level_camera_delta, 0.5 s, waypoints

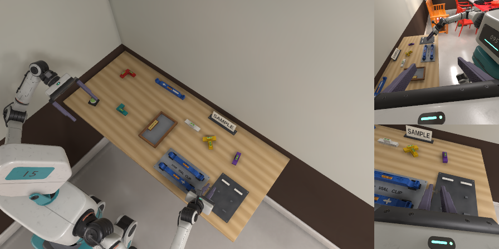R 98 1373 387, 42 64 64, 84 0 -55, 23. L -491 1075 680, 70 51 -50, -57 -2 -82, 128. Base. Camera 1439, -1 88 48, 100 2 0

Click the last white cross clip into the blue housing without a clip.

R424498587501510500496 L500500500 B500500500
